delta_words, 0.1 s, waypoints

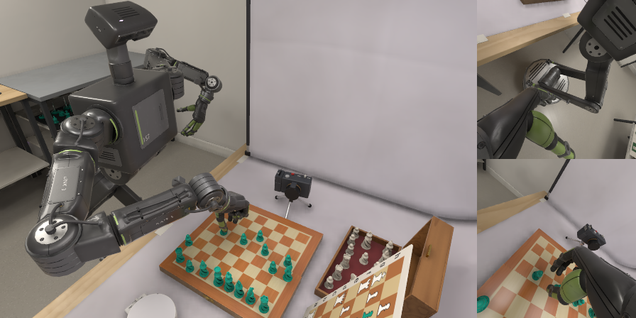R -36 620 620, 1 100 -1, 53 0 85, 25, tips 15 27 125, 24 67 126, 7 67 125, -10 40 66, -22 40 59. L -266 598 1235, -87 48 10, -24 -60 76, 96, tips 15 12 123, 21 -106 124, 4 -106 125, -13 -107 122, -28 -104 102. Base. Camera 1453, -1 55 84, 100 1 0

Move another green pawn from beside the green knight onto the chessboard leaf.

R right 51 up 19 near 52 cw 11 close 3t500502500i499498500r500500500l500500500 L right 0 tipaway 1 B500500500
